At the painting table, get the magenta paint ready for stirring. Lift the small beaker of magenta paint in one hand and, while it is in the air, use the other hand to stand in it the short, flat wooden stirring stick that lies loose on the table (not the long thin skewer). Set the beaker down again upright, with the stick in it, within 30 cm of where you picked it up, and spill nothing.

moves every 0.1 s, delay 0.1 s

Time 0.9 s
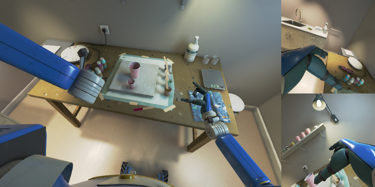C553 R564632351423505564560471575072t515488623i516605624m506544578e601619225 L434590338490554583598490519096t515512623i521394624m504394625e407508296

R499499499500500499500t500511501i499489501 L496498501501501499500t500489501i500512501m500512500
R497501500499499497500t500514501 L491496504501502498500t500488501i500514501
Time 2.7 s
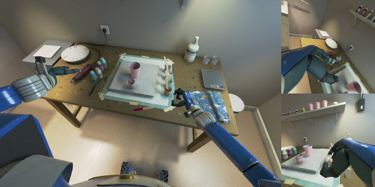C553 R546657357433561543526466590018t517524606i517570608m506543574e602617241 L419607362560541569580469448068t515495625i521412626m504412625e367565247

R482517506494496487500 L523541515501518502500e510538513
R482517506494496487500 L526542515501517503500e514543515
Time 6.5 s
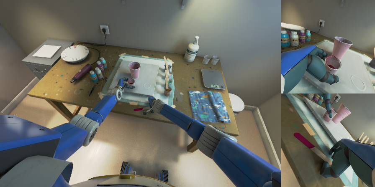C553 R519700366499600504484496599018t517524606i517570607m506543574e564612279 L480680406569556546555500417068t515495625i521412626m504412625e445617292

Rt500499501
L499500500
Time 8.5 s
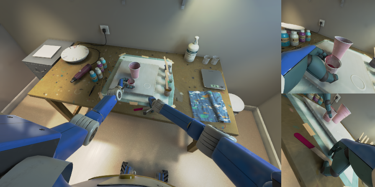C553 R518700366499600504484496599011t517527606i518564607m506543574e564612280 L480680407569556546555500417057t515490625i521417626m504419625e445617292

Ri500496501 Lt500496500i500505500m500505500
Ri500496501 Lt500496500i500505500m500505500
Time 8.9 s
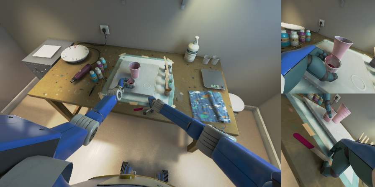C553 R518700366499600504484496599011t517525606i518560607m506543574e564612279 L480681406569556546555500417049t515488625i521423626m504423626e445617292

Ri500496501 Lt500495499i500502499m500502499
Ri500496501 Lt500489499i500504499m500503499
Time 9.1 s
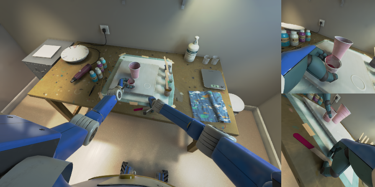C553 R518700366499600504484495599010t517525606i518558607m506543574e564612279 L480681406569556546555500417049t515488625i521423626m504424626e445617292

Rt500501500i500500501 Lt500488499i500506499m500504499
Rt500503500i500499500m500500498
Rt501506499i501497499m500500497 Lt500489499i500508499m500505499
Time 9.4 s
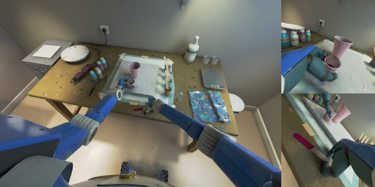C553 R518700366499600504484495599009t517526606i519557607m506543574e564612279 L480681406569556546555500417047t515486624i521423625m504424625e445617292

Ri501496499m500500497
Rt501505499i501495499m500500497
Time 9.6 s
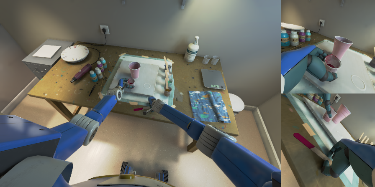C553 R518700366499600504484495599006t517529606i519557607m506543572e564612279 L480681406569556546555500417047t515486624i521424625m504424625e445617292

Rm500500497 L501498499
Rm500500497
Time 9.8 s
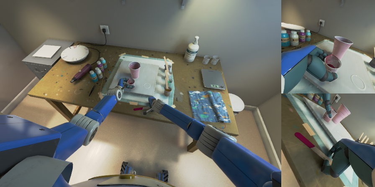C553 R518700366499600504484495599005t518530606i519558607m506544570e564612280 L480680406569556546555500417047t515486624i521424625m504424625e445617292

Rt500502498m500500497
hold
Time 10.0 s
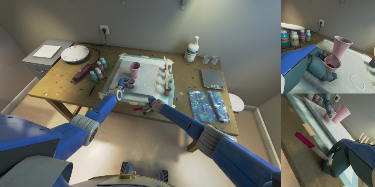C553 R518700366499600504484495599005t518530606i519558607m506544568e564612280 L480680406569556546555500417047t515486624i521424625m504424625e445617292

Rm500500497
R501501497t499500499i500496499 L501498500
R501496497 L501497500
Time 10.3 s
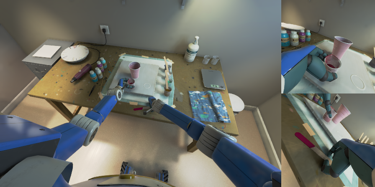C553 R519700366499600504484495599006t518530606i519558607m506544566e564612279 L480680406569556546555500417047t515486624i521424625m504424625e445617292

R502490498 L501494499
R501483499i501495498m500501501 L500491499
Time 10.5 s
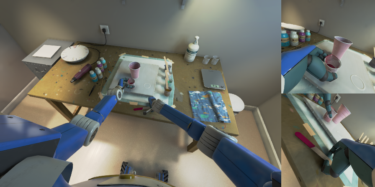C553 R519699365499600504484496599006t517530606i519558608m506544565e565612279 L481680406569556545555500416047t515486624i521424625m504424625e445618291

R500476498501499499500i501496498 L501488498
R500472498502497498500m500500502 L501486497t502489499i499507499e505504493
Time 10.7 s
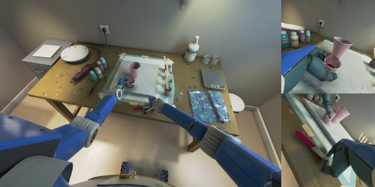C554 R519696365499600504484496599006t517529606i519557608m506544565e568612278 L480679406569556545555500417047t515486624i521424625m504424625e445618289

R499468499505495496500 L501484497500501500500e504505492
R498465500508493495500 L500482498e501504493
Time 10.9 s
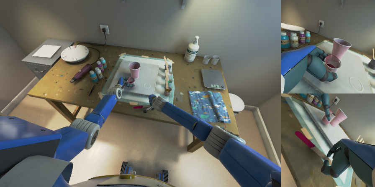C553 R519689365501600506481494598006t517529606i519557608m506544567e573611278 L481676406569556545555500416047t515486624i521424625m504424625e447620287

R497464500509491493500 L500481497501502500500e498504493
R497463501510490491500 L501480496501503500500
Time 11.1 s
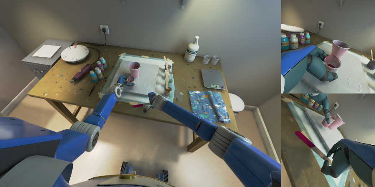C553 R518682365505599513476489596006t517529606i519557608m506544567e577610277 L480672406570556545554500416047t516486625i521424625m504424625e446621285

R496461502512489491500e516490505 L502481493500503500500
R495462502512489491500e515489506 L503481491500503500500
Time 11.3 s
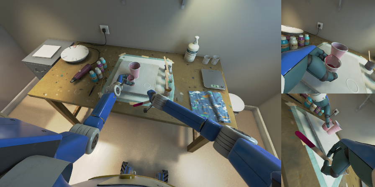C553 R518674366511597521467484593006t517529606i519557608m506544567e581609278 L481669405570556543552500415047t516486625i521424625m504424625e445622283

R495462503512489491500e512488507 L505484488500504500500
R494464504512489491500 L506487486500504500500
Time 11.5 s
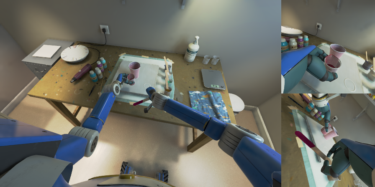C553 R517668367514595528461479589006t517529606i519557608m506544567e582607279 L481666403571556542551500414047t516486625i521424625m504424625e445623281

R493463505512489491500 L506489484500504500500t500489498
R493464506511489490500 L506491483500504500500
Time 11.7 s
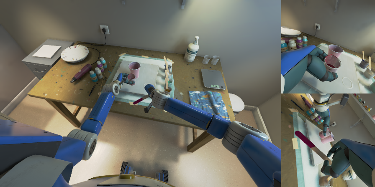C553 R515659369518590540450473582006t517529606i519557608m506544567e585604280 L483663400572556540548500412047t516486625i521424625m504424625e444625277

R492464507511489490500 L506494482500504500500
R492465508512489491500 L506495482500504499500
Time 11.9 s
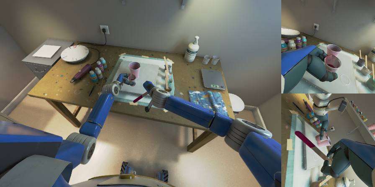C553 R514651371521585549442471576006t517529606i519557608m506544567e587601283 L484662397573557537545500411047t516486624i521424625m504424625e442626275

R491466510512488491500e505483513 L506496483501504499500
R490466511512488491500e503481515 L506497484501503500500
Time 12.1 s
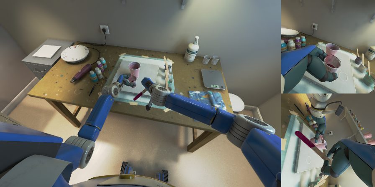C553 R513646372522580555436469570006t517529606i519557608m506544567e587600284 L485661394574556536543500410047t516486624i521424625m504424625e442626273

R490468513512489491500e501482514 L505498486500503500500
R488469514512489491500 L505498487500503500500
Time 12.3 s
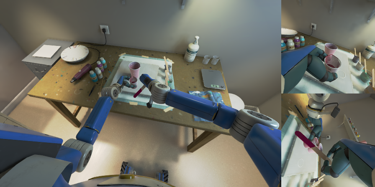C553 R510637376522572566426468559006t517529606i519557608m506544567e588594288 L486661390575556534541501409047t516486624i521424625m504424625e440628270

R487471516512489491500 L504498490500503500500
R486472518512489491500 L503498491500503500500
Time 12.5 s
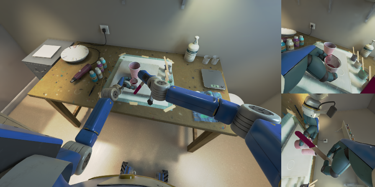C553 R507630380521564574419468550006t517529606i519557608m506544567e587590291 L487660387576556532539501408047t516486624i521424625m504424625e439628268

R486477520511489491500 L502498493t499489499i500507499
R487481520511489491500
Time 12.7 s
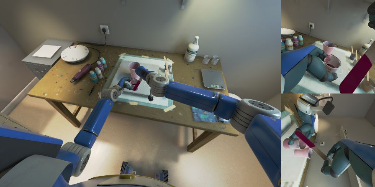C553 R504624384518556581414470540006t517529606i519557608m506544567e586587294 L488660386577556531537501407047t516486624i521424625m504424625e438628267

R488487519511489492500 L501498498
R490492518510491493500 L501498498
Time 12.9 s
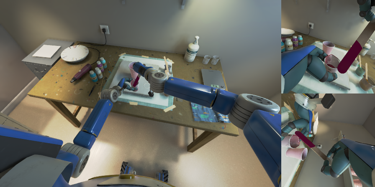C553 R501621389515548586409473531006t517529606i519557608m506544567e584586295 L488660385577556531537500407047t515486624i521424625m504424625e438628267

R493496514508493494500
R496499509505495496500
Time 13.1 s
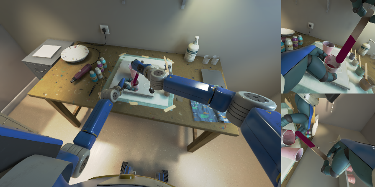C553 R499619393512542590406476523006t517529606i519557608m506544567e581586296 L488660385577556531537500407047t514486624i521424625m504424625e438628267

R498500503503497498500 L500498499
hold
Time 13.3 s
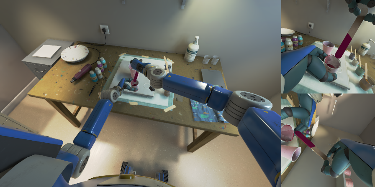C553 R498620395510539592405477520006t517529606i519557608m506544567e580586296 L488660385577556531537500407047t514486624i521424625m504424625e438628267

hold
hold
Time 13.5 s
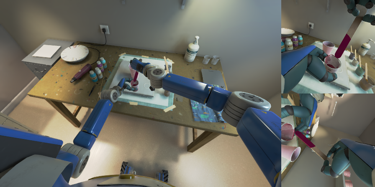C553 R498620395509538592404478519006t517529606i519557608m506544567e580587296 L488660385577556531537500407047t514486624i521424625m504424625e438628267

R501502502 Lt502488499
R502507506t500501500i501495497
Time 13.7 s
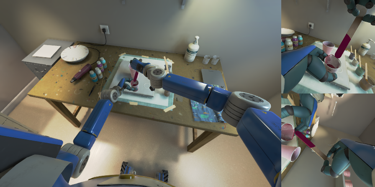C553 R498620396509538592404478519006t517529606i519557608m506544567e580587296 L488660385577556531537500407047t514486624i521424625m504424625e438628267

R501516507
R500523505
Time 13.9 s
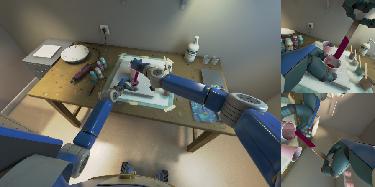C553 R498623398510538592404478519006t518529607i519557608m506544567e577589295 L488660385577556531537500407047t515486624i521424625m504424625e438628267

R499529500
R499528497e484522489
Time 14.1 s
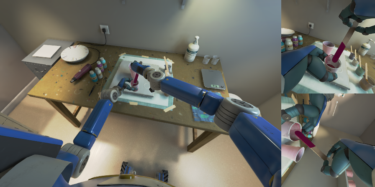C553 R498630398509538592404478519006t518529607i519557608m506544567e574595293 L488660385577556531537500407047t515486624i521424625m504424625e438628267

R498525495e484520488
R498520495
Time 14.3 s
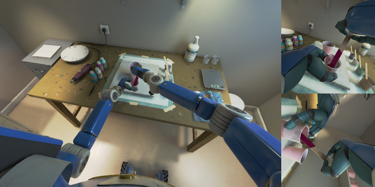C553 R497636398509538592404478519006t518529607i519557608m506544567e571599291 L488660385577556531537500407047t515486624i521424625m504424625e438628267

R498515495
R499510496
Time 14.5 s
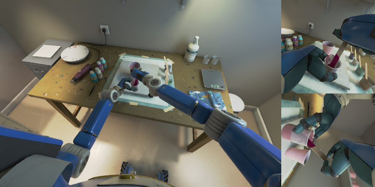C553 R497639397509538592404478519006t518529607i519557607m506544567e569601289 L488661385577556531537500407047t515486624i521424625m504424625e438628267

R500504498
hold
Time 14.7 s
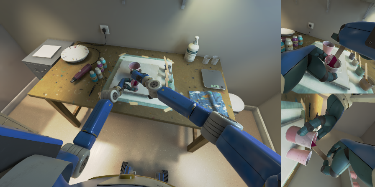C553 R497641397509538592404478519006t518529607i519557607m506544567e567604287 L488661385577556531537500407047t515486624i521424625m504424625e438628267

hold
hold
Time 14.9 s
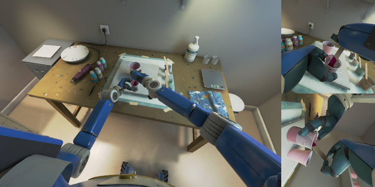C553 R497642397509538592404478519006t518529607i519557607m506544567e567604287 L488661385577556531537500407047t515486624i521424625m504424625e438628267

hold
hold
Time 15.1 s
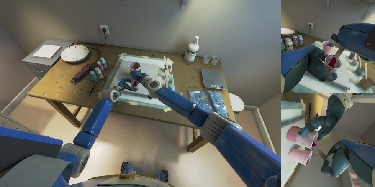C553 R497641397509538592404478519006t518529607i519557607m506544567e567604287 L488661385577556531537500407047t515486624i521424625m504424625e438628267

R501496498
hold
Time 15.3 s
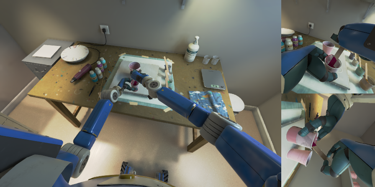C553 R497641397510538592404478519006t518529607i519557607m506544567e567604287 L488661385577556531537500407047t515486624i521424625m504424625e438628267

R501497499
hold
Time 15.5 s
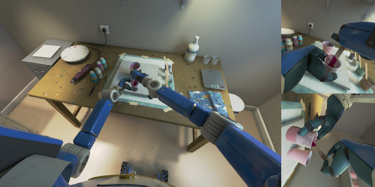C553 R497641397510538592404478519006t518529607i519557607m506544567e567603287 L488661385577556531537500407047t515486624i521424625m504424625e438628267

hold
Rt499501499i500497498
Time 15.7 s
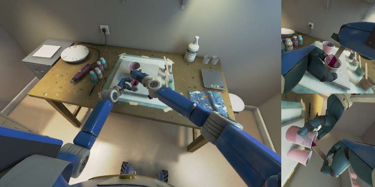C553 R497641397510538592404478519006t518529607i519557607m506544567e567603287 L488661385577556531537500407047t515486624i521424625m504424625e438628267

Ri500499500
Rt500499500i500501500
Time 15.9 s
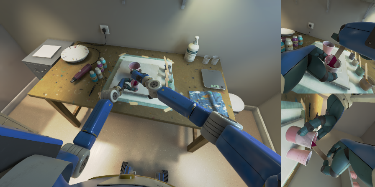C553 R497641397510538592404478519006t518529607i519557607m506544567e567603287 L488661385577556531537500407047t515486624i521424625m504424625e438628267

Rt500496501i500503500
Rt500494501i500505500
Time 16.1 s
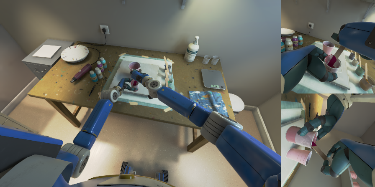C553 R497641397510538592404478519008t518528607i519558607m506544567e567603287 L488661385577556531537500407047t515486624i521424625m504424625e438628267

Rt498485503i498519500m500500503
Rt498489502i497520502m500500505
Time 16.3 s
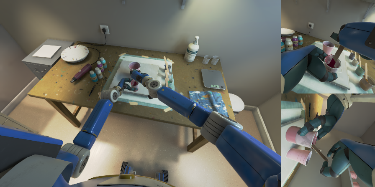C553 R497641397510538592404478519018t518521609i519564608m506544568e567603287 L488661385577556531537500407047t515486624i521424625m504424625e438628267

Rt498493500i497515501m500500505
Rm500500504
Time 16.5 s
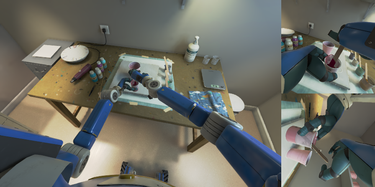C553 R497641397510538592404478519030t516515610i517576609m506544571e567603287 L488661385577556531537500407047t515486624i521424625m504424625e438628267

hold
hold
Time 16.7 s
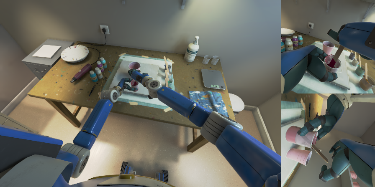C553 R497641397510538592404478519032t516514609i516579609m506543573e567603287 L488661385577556531537500407047t515486624i521424625m504424625e438628267

hold
Lt500489499
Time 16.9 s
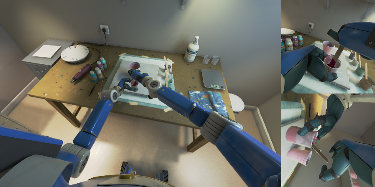C553 R497641397510538592404478519032t516514609i516579609m506543574e567604287 L488661385577556531537500407047t515486624i521424625m504424625e438628267

hold
R501498497
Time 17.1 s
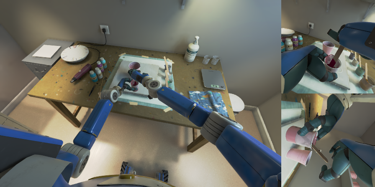C553 R497641397510538592404478519032t516514609i516579609m506544574e567604287 L488661385577556531537500407047t515486624i521424625m504424625e438628267

R503496493
R507495486
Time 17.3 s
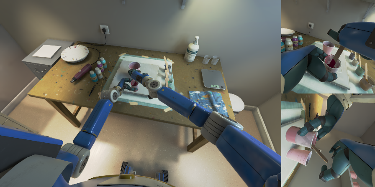C553 R497641396510538592404478519032t516514609i516579609m506544574e567604287 L488661385577556531537500407047t515486624i521424625m504424625e438628267

R511493476
R516493465 L501498499
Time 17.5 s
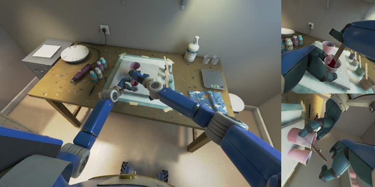C553 R499640393510538592404478519032t516514609i516579609m506544574e571603287 L488661385577556531537500407047t515486624i521424625m504424625e439628267

R519492459 L500498502
R520493456 L498498507500498500500
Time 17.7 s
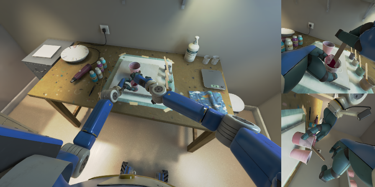C553 R503638383510538592404478519032t516514609i516579609m506544574e583603283 L488661386577556531537500407047t515486624i521424625m504424625e438628268

R519495455e536500479 L495499514500496500500
R518496457 L493501520500495500500
